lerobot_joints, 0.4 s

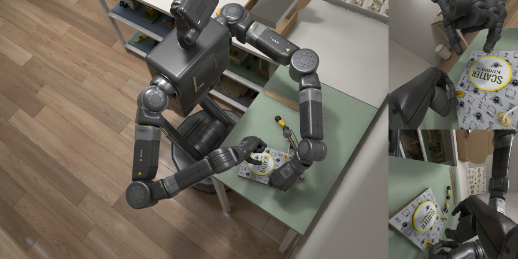R joints 58 54 -50 125 92 -59 -71, 414 -97 121, 55 27 -79, -45 89 0, 22, tips 15 21 124, 16 73 125, 6 43 74, -10 40 66, -21 39 60. L joints 92 1 -98 55 125 -61 -65, 514 -114 43, 1 -1 -100, 30 95 -1, 0, tips 17 -40 104, 20 -50 106, 6 -44 64, -10 -42 57, -22 -42 52. Torso joints 232. Base. Camera 674 -471 1283, -40 23 -89, 73 66 -16
{"right_j1.pos": 58.0, "right_j2.pos": 54.5, "right_j3.pos": -50.0, "right_j4.pos": 124.7, "right_j5.pos": 91.7, "right_j6.pos": -59.1, "right_j7.pos": -70.8, "right_grip.pos": 23, "right_thumb_x.pos": 15.1, "right_thumb_y.pos": 20.9, "right_thumb_z.pos": 124.3, "right_index_x.pos": 15.5, "right_index_y.pos": 73.2, "right_index_z.pos": 125.3, "right_middle_x.pos": 6.1, "right_middle_y.pos": 43.3, "right_middle_z.pos": 74.2, "right_ring_x.pos": -9.7, "right_ring_y.pos": 40.4, "right_ring_z.pos": 66.4, "right_little_x.pos": -20.9, "right_little_y.pos": 38.7, "right_little_z.pos": 59.9, "left_j1.pos": 91.6, "left_j2.pos": 1.4, "left_j3.pos": -97.9, "left_j4.pos": 54.8, "left_j5.pos": 125.1, "left_j6.pos": -61.3, "left_j7.pos": -65.4, "left_grip.pos": 0, "left_thumb_x.pos": 17.2, "left_thumb_y.pos": -40.2, "left_thumb_z.pos": 104.4, "left_index_x.pos": 19.6, "left_index_y.pos": -49.8, "left_index_z.pos": 105.8, "left_middle_x.pos": 6.3, "left_middle_y.pos": -44.1, "left_middle_z.pos": 63.7, "left_ring_x.pos": -10.3, "left_ring_y.pos": -41.7, "left_ring_z.pos": 56.9, "left_little_x.pos": -21.9, "left_little_y.pos": -41.9, "left_little_z.pos": 51.6, "t1.pos": 232.4, "forward.pos": 0.0, "left.pos": 0.0, "turn_left.pos": 0.0}

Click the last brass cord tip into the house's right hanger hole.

{"right_j1.pos": 57.2, "right_j2.pos": 61.6, "right_j3.pos": -45.6, "right_j4.pos": 127.6, "right_j5.pos": 98.9, "right_j6.pos": -59.6, "right_j7.pos": -73.9, "right_grip.pos": 33, "right_thumb_x.pos": 15.1, "right_thumb_y.pos": 14.1, "right_thumb_z.pos": 124.3, "right_index_x.pos": 15.5, "right_index_y.pos": 78.9, "right_index_z.pos": 125.3, "right_middle_x.pos": 6.2, "right_middle_y.pos": 43.4, "right_middle_z.pos": 73.9, "right_ring_x.pos": -9.8, "right_ring_y.pos": 40.4, "right_ring_z.pos": 65.6, "right_little_x.pos": -20.6, "right_little_y.pos": 38.7, "right_little_z.pos": 60.0, "left_j1.pos": 95.7, "left_j2.pos": 5.0, "left_j3.pos": -98.1, "left_j4.pos": 60.2, "left_j5.pos": 126.5, "left_j6.pos": -60.8, "left_j7.pos": -63.7, "left_grip.pos": 28, "left_thumb_x.pos": 15.3, "left_thumb_y.pos": -16.3, "left_thumb_z.pos": 108.8, "left_index_x.pos": 15.8, "left_index_y.pos": -76.3, "left_index_z.pos": 108.9, "left_middle_x.pos": 6.3, "left_middle_y.pos": -44.1, "left_middle_z.pos": 69.9, "left_ring_x.pos": -10.1, "left_ring_y.pos": -40.1, "left_ring_z.pos": 63.0, "left_little_x.pos": -20.6, "left_little_y.pos": -39.1, "left_little_z.pos": 59.0, "t1.pos": 230.5, "forward.pos": 0.0, "left.pos": -0.1, "turn_left.pos": 0.0}
